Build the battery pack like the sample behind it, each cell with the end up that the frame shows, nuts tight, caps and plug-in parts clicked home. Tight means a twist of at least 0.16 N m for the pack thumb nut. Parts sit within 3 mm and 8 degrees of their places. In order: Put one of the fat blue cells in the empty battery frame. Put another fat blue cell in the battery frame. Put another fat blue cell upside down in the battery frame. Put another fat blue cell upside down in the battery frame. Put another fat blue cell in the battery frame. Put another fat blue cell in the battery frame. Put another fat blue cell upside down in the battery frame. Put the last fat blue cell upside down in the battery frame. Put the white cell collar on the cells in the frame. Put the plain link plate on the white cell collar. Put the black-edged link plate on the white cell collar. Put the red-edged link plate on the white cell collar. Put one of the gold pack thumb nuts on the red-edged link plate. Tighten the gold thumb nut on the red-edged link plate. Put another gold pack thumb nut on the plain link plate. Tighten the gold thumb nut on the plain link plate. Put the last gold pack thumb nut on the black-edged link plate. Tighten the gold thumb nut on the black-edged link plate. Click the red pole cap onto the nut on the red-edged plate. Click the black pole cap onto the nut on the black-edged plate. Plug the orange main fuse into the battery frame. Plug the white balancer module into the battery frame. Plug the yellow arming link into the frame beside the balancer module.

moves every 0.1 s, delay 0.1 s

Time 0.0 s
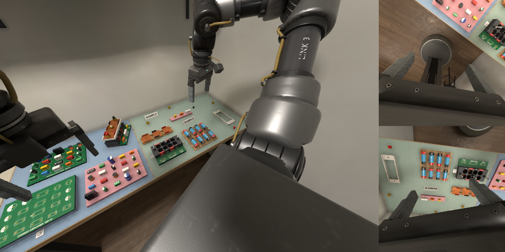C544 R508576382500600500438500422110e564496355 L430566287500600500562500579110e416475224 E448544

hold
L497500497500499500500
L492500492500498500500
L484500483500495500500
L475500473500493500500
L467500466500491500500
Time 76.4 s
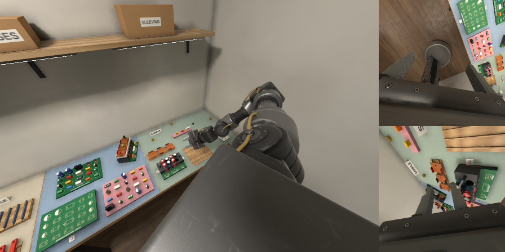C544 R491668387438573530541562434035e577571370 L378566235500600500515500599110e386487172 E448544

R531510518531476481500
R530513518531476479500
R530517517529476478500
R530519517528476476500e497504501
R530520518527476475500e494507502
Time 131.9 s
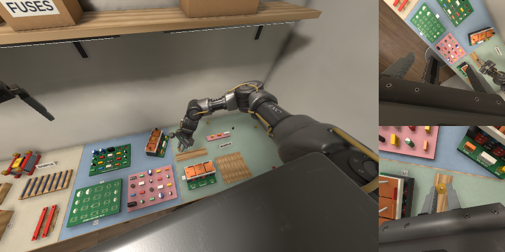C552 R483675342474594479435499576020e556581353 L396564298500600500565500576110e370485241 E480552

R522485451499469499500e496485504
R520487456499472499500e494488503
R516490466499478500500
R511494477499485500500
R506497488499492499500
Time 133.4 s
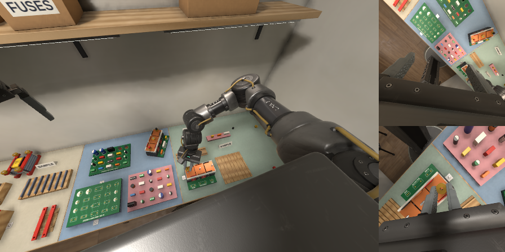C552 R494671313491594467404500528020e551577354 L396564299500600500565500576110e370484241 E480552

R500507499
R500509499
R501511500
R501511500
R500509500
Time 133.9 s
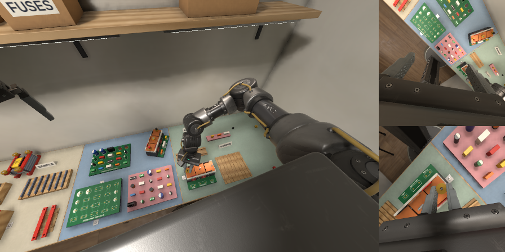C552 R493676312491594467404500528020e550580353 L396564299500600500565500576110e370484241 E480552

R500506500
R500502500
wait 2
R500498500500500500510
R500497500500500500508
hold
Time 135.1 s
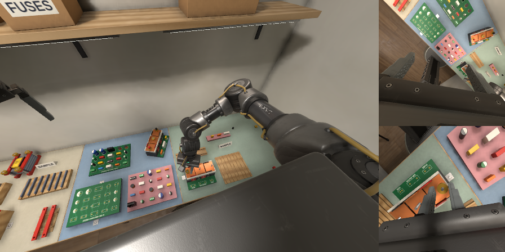C552 R493678312495598479401498513028e543580352 L396564298500600500565500576110e370484241 E480552

R499500499515483499500
hold
R500501500
hold
hold
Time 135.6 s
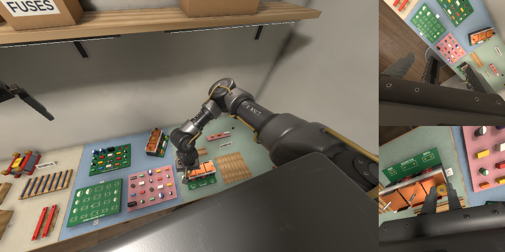C552 R493678312500600501401500487021e530578350 L396564299500600500565500576110e370484241 E480552

R500501500500504500500
R500501500500523500500
R500501500500545500500
R500501500499556500500e506508499
R500501500499559500500
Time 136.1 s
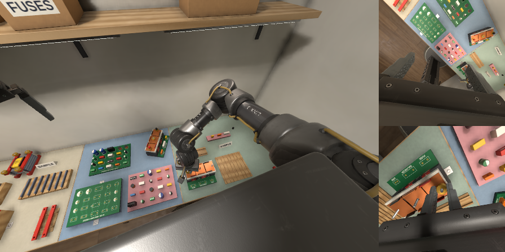C552 R493678312500600501402500518021e531580350 L396564299500600500565500576110e370484241 E480552

R500501500500559500500
R500501500500558500500
R500501500500559500500
R500501500500559500500
R500501500500559500500e500500500
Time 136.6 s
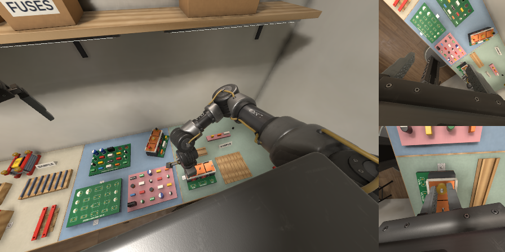C552 R493678312500600500467500594021e534584349 L396564299500600500565500576110e370484241 E480552

R500501500500558500500e498496501
R500501500500558500500
R500501500500559500500e503505499
R500501500500559500500e498497501
R500501500500559500500
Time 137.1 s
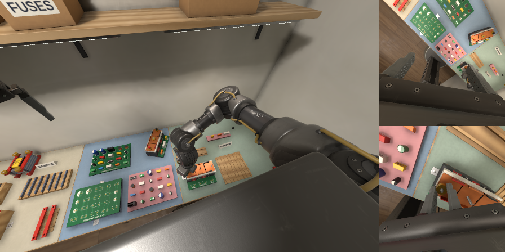C552 R494678312500600500566500575021e535585349 L396564299500600500565500576110e370485241 E480552

R500501500500558500500
R500501500500558500500e500499500
R500501500500558500500e497495501
R500501500500558500500
R500501500500558500500e500501500
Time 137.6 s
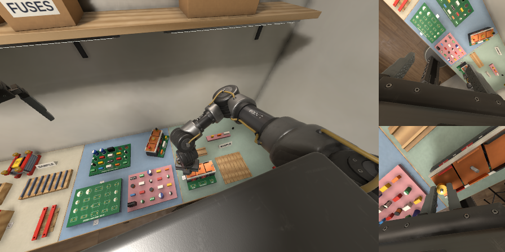C552 R493678312500600500598500479021e534585349 L396564299500600500565500576110e370485241 E480552

R500501500500558500500e499498501
R500501500500558500500
R500501500500558500500e502504499
R501501500500558500500e498497501
R501501500500557500500
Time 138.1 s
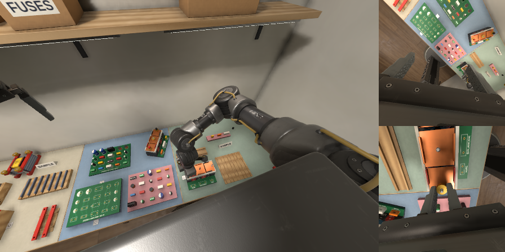C552 R493678312500600500529500404021e535585349 L396564299500600500565500576110e370485241 E480552

R501501500500558500500
R501501500500555500500e505508498
R501501500500535500500
hold
hold
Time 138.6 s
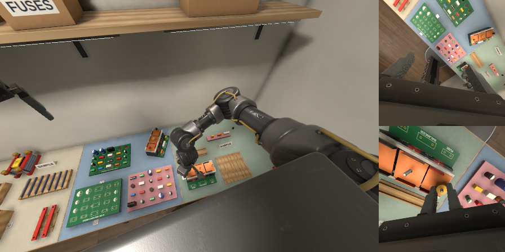C552 R493678312500600500442500419021e536586349 L396564299500600500565500576110e370484241 E480552

hold
R500500500500500500510
R501500500500500500507
hold
R500499499500496500500
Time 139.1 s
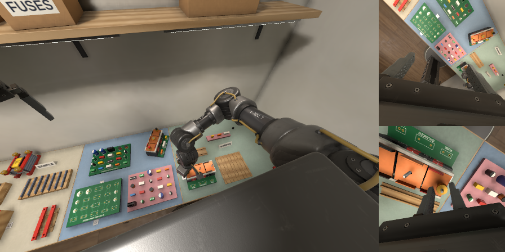C552 R494678312500600500440500420031e536587349 L396564298500600500565500576110e370484241 E480552

R499499499500476500500
R500499500500454500500
R500500500500443500500e494490502
R500500500500442500500
R500500500500442500500
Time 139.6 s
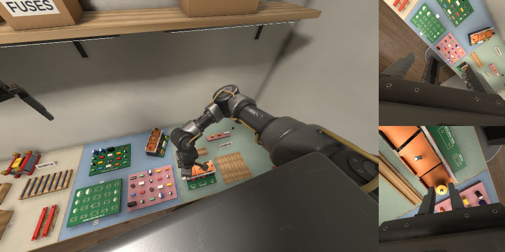C552 R493678312500600500501500400028e535584349 L396564299500600500565500576110e370485241 E480552

R500500501500441500500
R500500500500441500500e492488502
R500500500500441500500
R500499500500442500500
R501500500500442500500
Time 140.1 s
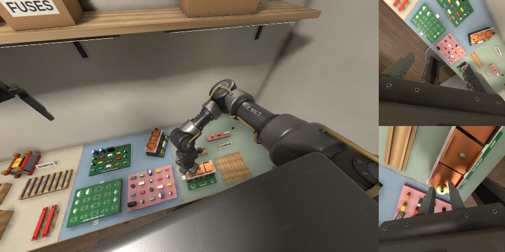C552 R493678312500600500588500452028e531579350 L396564299500600500565500576110e370484241 E480552

R500500500500441500500e492489501
R500500500500442500500
R500499500500441500500
R500500500500441500500e498496501
R500500499500441500500e501500501
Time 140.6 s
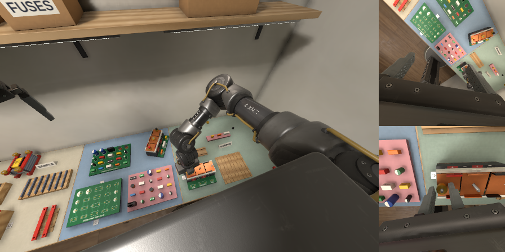C552 R493678312500600500585500553028e527575350 L396564299500600500565500576110e370485241 E480552

R501500499500441500500
R501500500500442500500e501501500
R500500500500442500500
R500500500500442500500
R500500500500441500500e501501500
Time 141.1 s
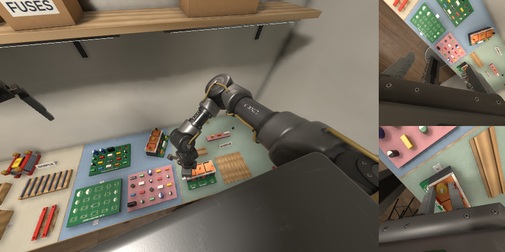C552 R493678312500600500494500600028e527574350 L396564298500600500565500576110e370485241 E480552

R500500500500441500500e505504501
R500500500500442500500
R500500500500442500500e500500500
R500500500500445500472e502502500
R500500500500465500500
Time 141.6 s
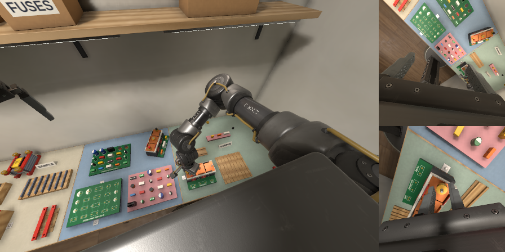C552 R493678312500600500410500544028e526574350 L396564299500600500565500576110e370484241 E480552

R500500500500487500500
hold
hold
hold
R500500500500504500500
R500500500500524500500
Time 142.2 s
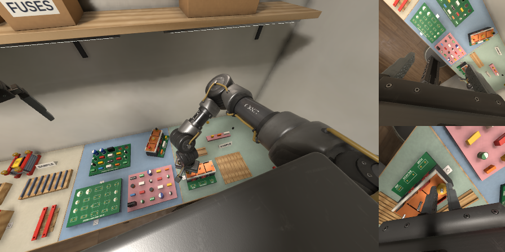C552 R493678312500600500403500524020e527574350 L396564299500600500565500576110e370485241 E480552

R500500500500545500500
R500501500500556500500
R500501500500558500500
R500501500500558500500
R500501500500558500500
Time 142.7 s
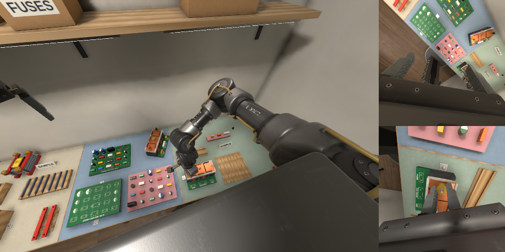C552 R493678312500600501446500584020e530579350 L396564299500600500565500576110e370485241 E480552

R500501500500559501500e507507500
R500501500500558501500
R500501500500558500500
R500501500500558500500
R500501500500559500500
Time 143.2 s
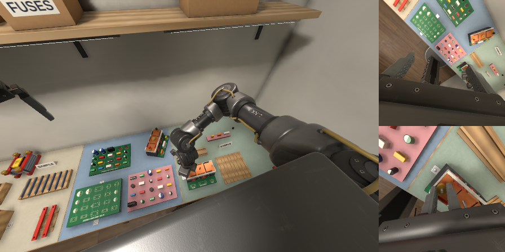C552 R493678312500600500547500588020e533583350 L396564299500600500565500576110e370485241 E480552

R500501500500559500500e501500501
R500501500500558500500e499496502
R500501500500559500500
R500501500500559500500e502503499
R500501500500559500500e499497501
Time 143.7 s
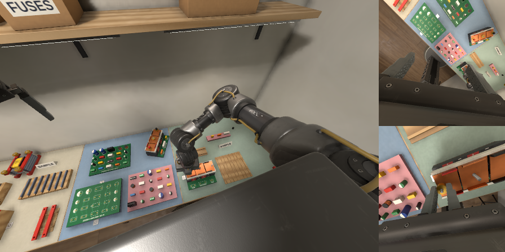C552 R493678312500600500600500502020e535585349 L396564299500600500565500576110e370484241 E480552

R500501500500558500500
R500501500500559500500e504505500
R500501500500559500500e499498501
R500501500500559500500
R500501500500558500500e503504499
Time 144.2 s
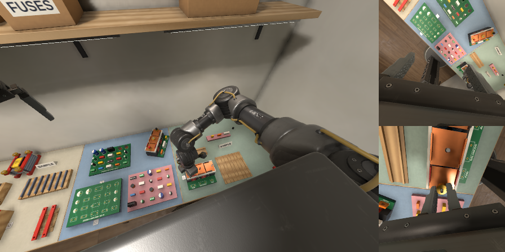C552 R493678312500600500549500413020e535585349 L396564299500600500565500576110e370485241 E480552

R500501500500559500500e499499500
R500501500500559500500e498496501
R500501500500554500500
R500501500500534500500
R500501500500513500500
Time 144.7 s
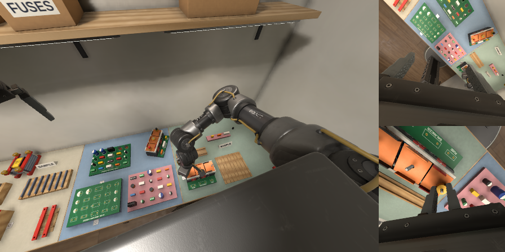C552 R493678312500600500449500414020e535585349 L396564299500600500565500576110e370485241 E480552

hold
R500501500500500500500
R500501500500500500510
R500500500500500500508
R500499500
hold
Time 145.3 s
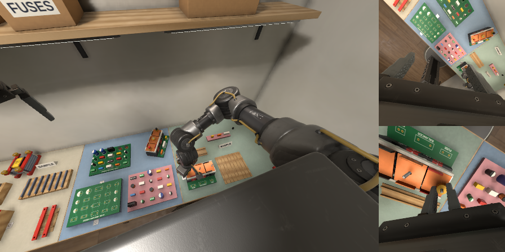C552 R493678312500600500439500421025e535586349 L396564299500600500565500576110e370485241 E480552

R500499500500495500500
R500500500500476500500
R501500499500455500500e494492502
R500500500500444500500
R500500500500442500500
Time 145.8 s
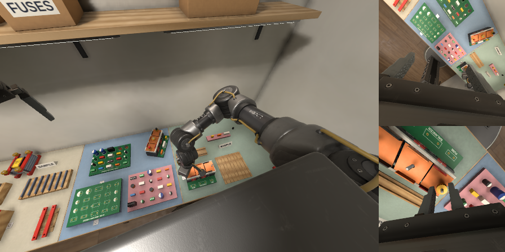C552 R493678312500600500468500405028e534584349 L396564299500600500565500576110e370485241 E480552

R500500500500442500500e494490502
R501500500500442500500
R500499500500442500500
R500499500500442500500e493490501
R500500499500442500500
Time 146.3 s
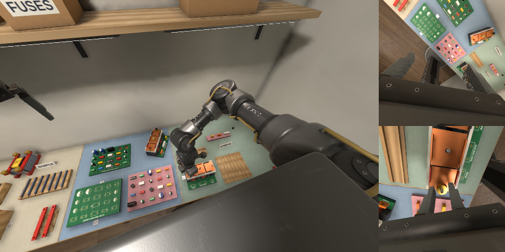C552 R493678312500600500567500426028e531579350 L396564299500600500565500576110e370484241 E480552

R500500500500442500500e492489501
R500500500500442500500
R500500500500442500500
R500500500500442500500e500499500
R500500500500442500500
